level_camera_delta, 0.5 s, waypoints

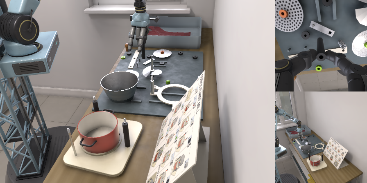R -9 574 1359, 0 100 0, -40 0 -91, 13, tips 0 -20 175, 30 112 167, 0 17 177, -30 110 168. Base. Camera 711, -4 56 83, 100 7 0

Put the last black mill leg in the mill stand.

R473448428501511500487t500512496i500487507m500482493r500492504 B500500500
